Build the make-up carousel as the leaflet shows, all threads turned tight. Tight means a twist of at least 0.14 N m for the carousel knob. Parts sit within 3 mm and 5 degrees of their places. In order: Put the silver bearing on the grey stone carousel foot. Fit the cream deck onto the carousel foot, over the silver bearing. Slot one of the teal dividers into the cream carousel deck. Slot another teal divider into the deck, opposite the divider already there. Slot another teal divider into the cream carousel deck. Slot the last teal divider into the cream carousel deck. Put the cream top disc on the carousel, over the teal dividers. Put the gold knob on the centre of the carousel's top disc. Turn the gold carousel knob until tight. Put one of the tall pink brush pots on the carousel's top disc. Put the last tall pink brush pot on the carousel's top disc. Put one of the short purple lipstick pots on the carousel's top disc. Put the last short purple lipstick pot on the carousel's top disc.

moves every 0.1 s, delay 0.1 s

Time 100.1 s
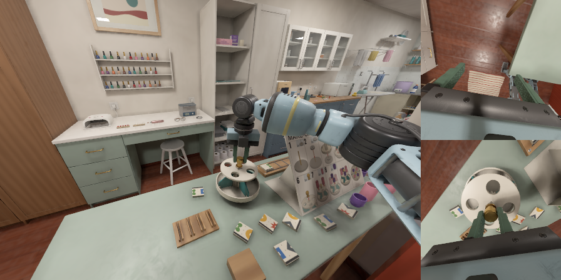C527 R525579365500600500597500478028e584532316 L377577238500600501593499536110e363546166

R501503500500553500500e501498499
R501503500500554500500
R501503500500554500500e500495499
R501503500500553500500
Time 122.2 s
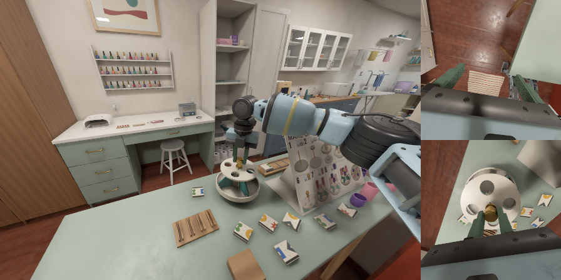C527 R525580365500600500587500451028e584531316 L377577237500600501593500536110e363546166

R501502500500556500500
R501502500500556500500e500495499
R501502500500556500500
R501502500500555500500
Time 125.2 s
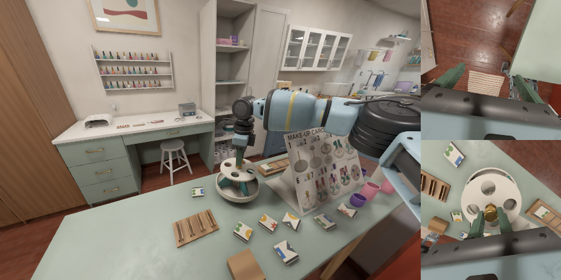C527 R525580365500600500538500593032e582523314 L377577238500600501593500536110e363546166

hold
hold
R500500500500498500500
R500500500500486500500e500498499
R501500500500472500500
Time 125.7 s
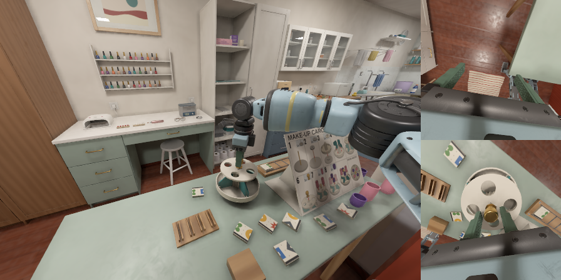C527 R525581365500600500537500593039e582523314 L377577238500600501593500536110e363546166

R500500500500459500500
R500500500500450500500e501504501
R500500501500446500500
R500500500500445500500
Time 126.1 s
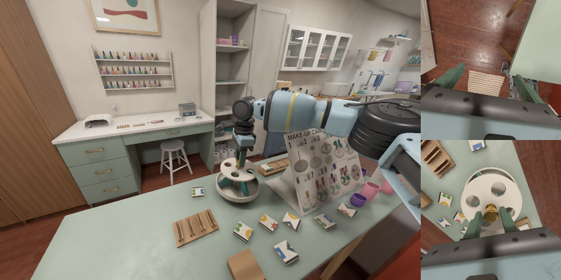C527 R525581365500600500481500598039e582524314 L377577237500600501593500536110e363546166

R500500500500444500500e501504501
R500500500500444500500
R500499500500444500500
R500501500500444499500e500504501
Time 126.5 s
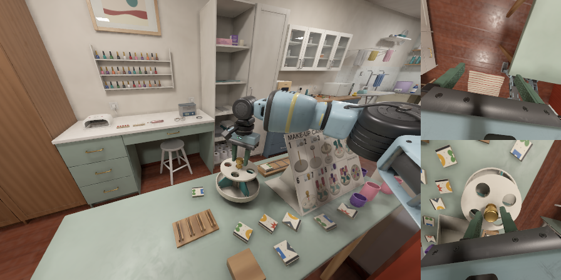C527 R525580365500600500415500553039e583526314 L377577238500600501593500536110e363546166

R500500500500444499500
R500500500500445500500
R500500500500445500500e500502501
R500500500500445500500
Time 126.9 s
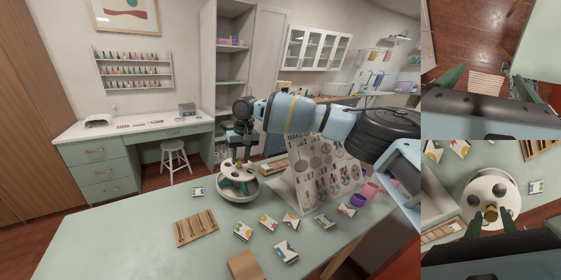C527 R525580366500600500404500474039e583528315 L377577238500600501593500536110e363546166

R500499500500444500500
R501501500500444499500e500503501
R500500500500445499500
R499499500500446500500
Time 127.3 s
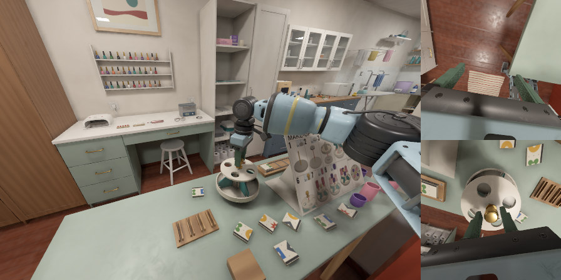C527 R525581366500600500454500411039e584529315 L377577238500600501593500536110e363546166

R500500500500456500500
R500500500500468500461e500500500
R500501500500483500500
R500500500500494500500
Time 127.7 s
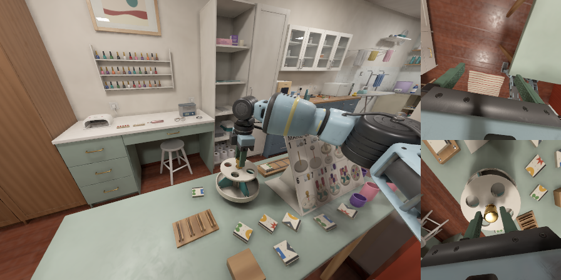C527 R525580365500600500517500401034e584531315 L377577237500600501593500536110e363546166

hold
R500500500500502500500
R500500500500513500500
R500501500500526500500
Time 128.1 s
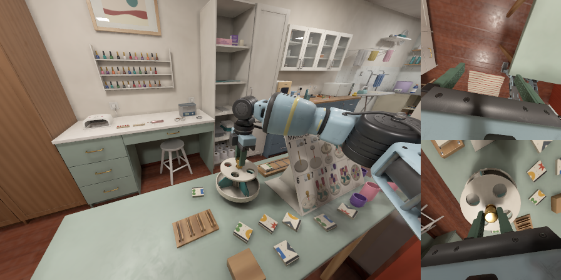C527 R525580365500600500521500402028e584530315 L377577237500600501593500536110e363546166

R500501500500538500500
R500501500500546500500e500497499
R500501500500549500500
R500501500500551500500e499494499
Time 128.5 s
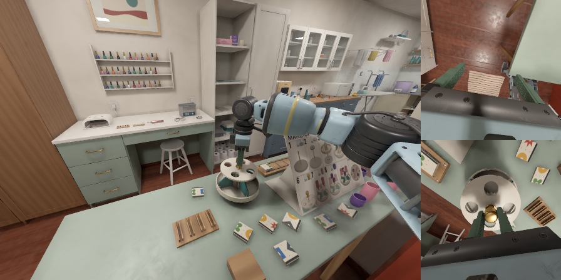C527 R525580365500600500470500405028e583530315 L377577237500600501593500536110e363546166

R500501500500552500500
R500501501500549500500
R500501501500540500500
R500501501500530500500e501497498
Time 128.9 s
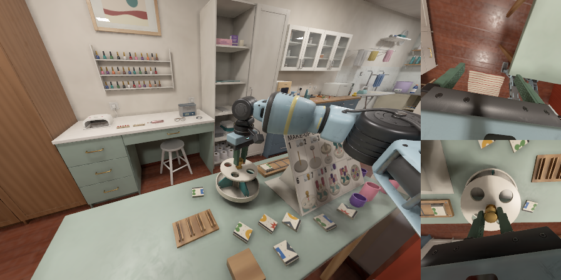C527 R525581365500600500414500449028e583529315 L377577238500600501593500536110e363546166

R500501501500516500500
hold
hold
R501502501500512500500
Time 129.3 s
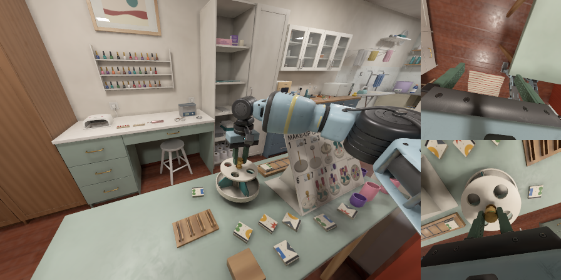C527 R525581365501600500403500476028e583528315 L377577238500600501593500536110e363546166

R501502501501525500500
R501503501501536500500
R501503501500543500500e500497499
R501503501500547500500
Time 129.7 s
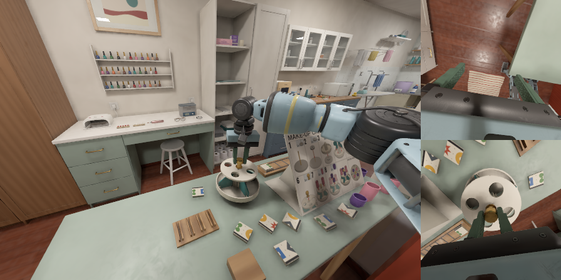C527 R525581365500600500400500507028e583528315 L377577238500600501593499536110e363546166

R501503501500546500500e499495499
R501503501500539500500
R501503501500529500500
R501503500500518500500
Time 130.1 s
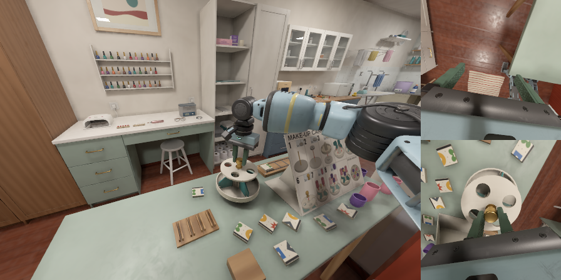C527 R525581366500600500423500564029e583526315 L377577238500600501593499536110e363546166

hold
hold
R501503500500501500516
hold
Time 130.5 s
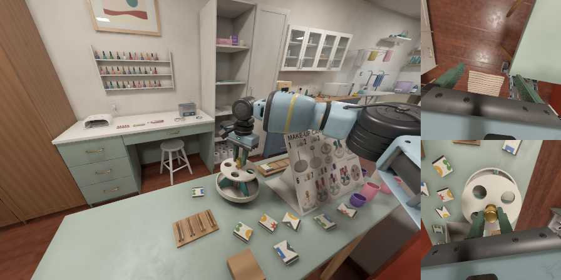C527 R525581366500600500433500575028e583526314 L377577238500600501593500536110e363546166

hold
hold
hold
hold
R500493500
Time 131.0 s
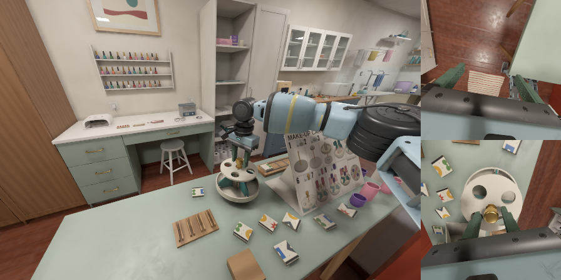C527 R525582365500600500434500575044e583526314 L377577238500600501593500536110e363546166

R500486500
R500482498500499500500
R502482493499498500518
R507487482499495501500
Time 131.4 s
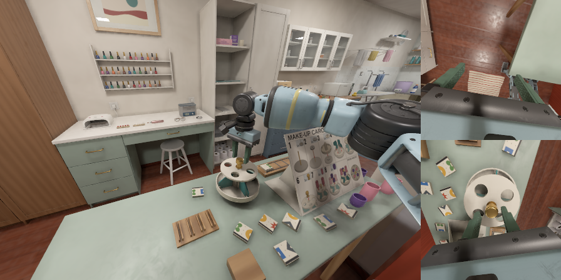C527 R525576365500600500433500575044e583524314 L377577238500600501593500536110e363546166

R513493471499491502500e528497489
R522497460498488502500e539499483
R530499452497485502500e546505479
R540502454496482502500e550512475
